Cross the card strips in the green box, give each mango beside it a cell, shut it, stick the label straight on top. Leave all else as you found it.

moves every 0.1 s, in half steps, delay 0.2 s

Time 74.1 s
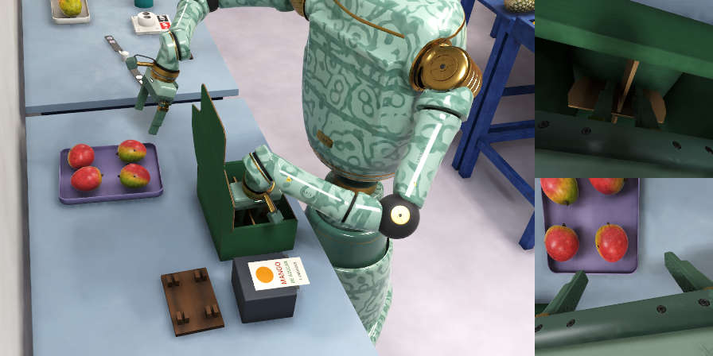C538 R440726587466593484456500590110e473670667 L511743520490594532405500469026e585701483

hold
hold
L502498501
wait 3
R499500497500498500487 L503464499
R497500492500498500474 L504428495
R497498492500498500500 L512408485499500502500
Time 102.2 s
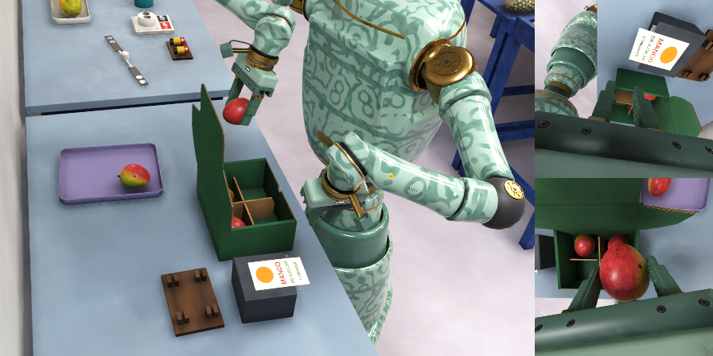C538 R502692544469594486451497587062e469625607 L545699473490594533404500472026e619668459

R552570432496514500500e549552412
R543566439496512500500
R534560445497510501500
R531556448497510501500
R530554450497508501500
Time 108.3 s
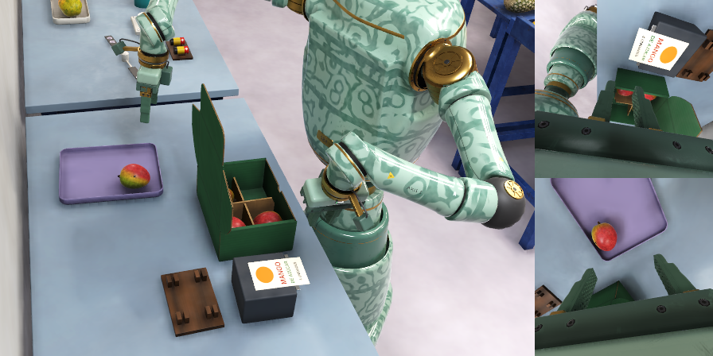C538 R446707564490599497507504600082e461644639 L545699473490594532404500472026e620668459

R489566451503514508500
R491560456503512508500
R496536473502508505500
R500514489
hold
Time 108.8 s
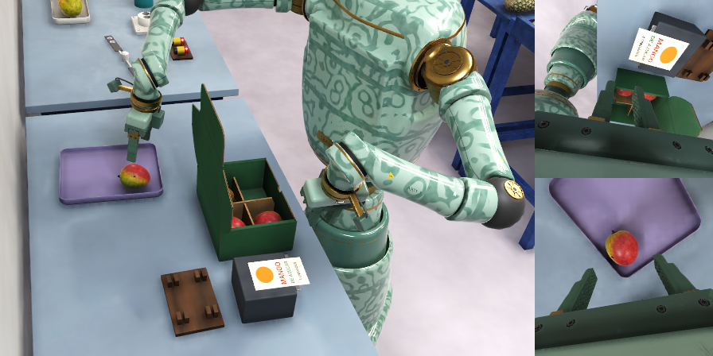C538 R442724551484599504520500598082e462653620 L545699473490594532404500472026e619668459

hold
R494542504500506500500
R486582508500510500500
R484592509500508500500
R487576506499502502497
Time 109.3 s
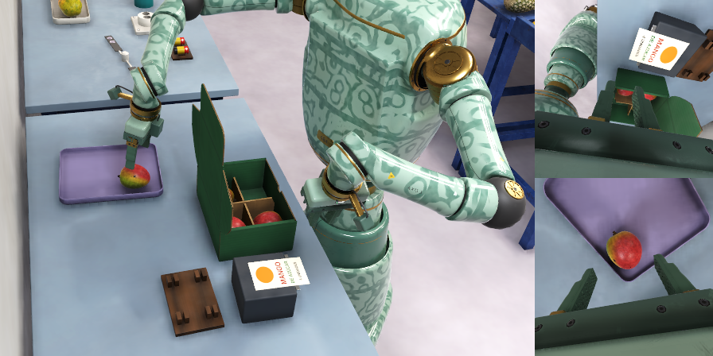C538 R441731551483599504524500597082e463656617 L545699473490594533404500472026e620668459

R492554503499500502497
R495534502500500500497
R497516501500500500497
R500508500
R500502500499500502497
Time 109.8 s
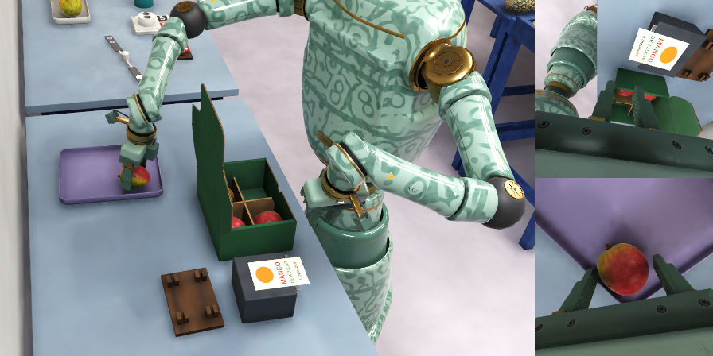C538 R438746552484599505526499597076e465666614 L545699473490594533404500472026e620668459

hold
R500500500500500500497
hold
R502498501498500499497
hold
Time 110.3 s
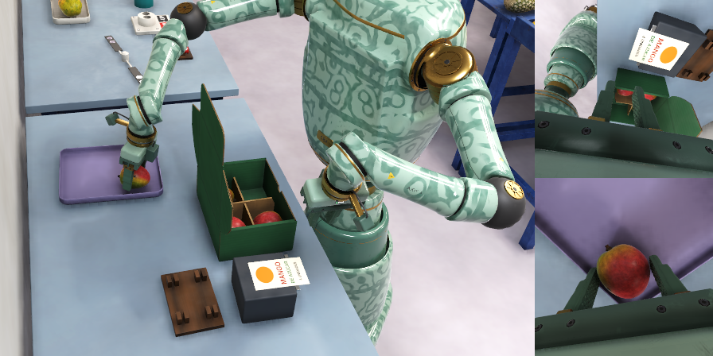C538 R438747552483598505526500597070e466667614 L545699473490594533404500472026e620668459

R499498502500500500497
hold
R500500500500500500497
R502494501
R502468501500500500497
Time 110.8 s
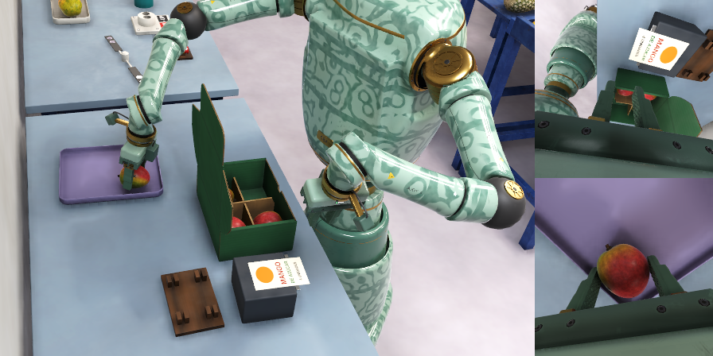C538 R438747552483598504526500597066e465667614 L545699473490594533404500472026e620668459

R500434500500500500497
R499408502500500500497
R499392502500500500497
R495384509500500500497
R487382516500500500497
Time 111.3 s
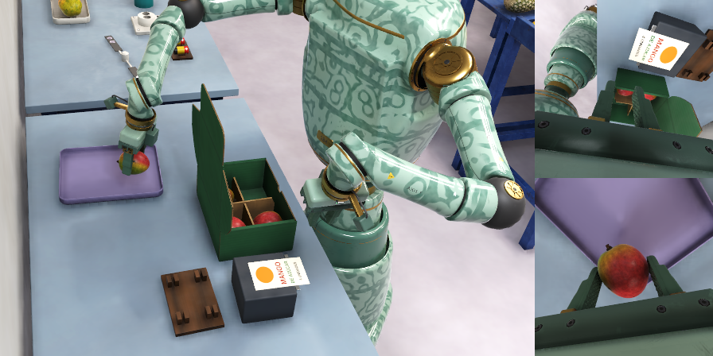C538 R438733552483599504526500597064e464661617 L545699473490594533404500472026e620668459

R481378527502498501497
R477376532502496501497
R476374534500496500497
R476376536501498498497
R476384534501498498497
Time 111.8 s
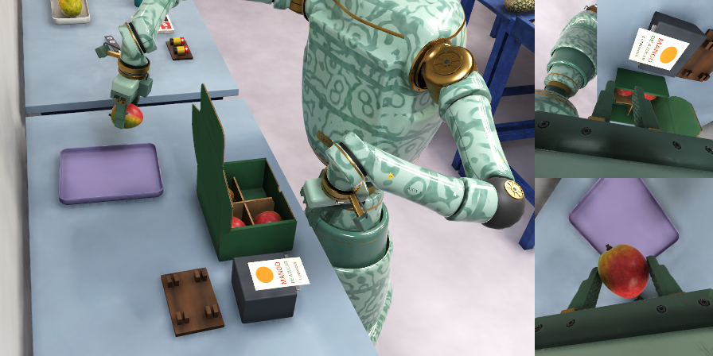C538 R434702558483598504524500597063e461644624 L545699473490594533404500472026e620668459

R478400528500498500497
R487438516500498500497
R495474507502500501497
R499496502502500501497
R502498501500500500497
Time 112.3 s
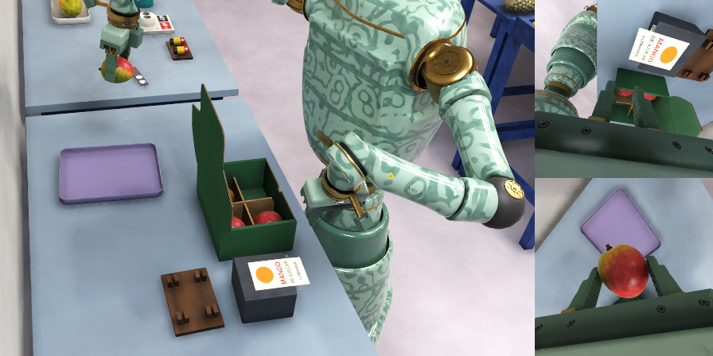C538 R429679564483599503522501598063e463632630 L545699473490594533404500472026e620668459

R502498501500500500497
R502498501500500500497 B497503497
R502498501500500500497 B492509490
R504496501500500500497 B487516483
R506494500499500502497 B482523476
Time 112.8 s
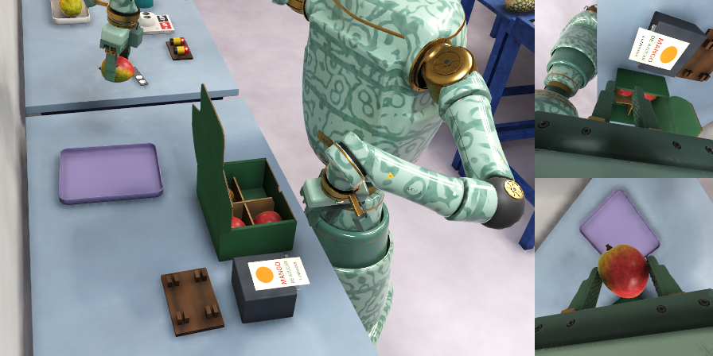C538 R430679565484599504523500597063e463632630 L545699473491594533404500473026e620668459

R504496500499500502497 B478529470
R503498499500500500497 B474533465
R502498501500500500497 B472536462
R502498501500500500497 B470538460
R502498501500500500497 B469540458
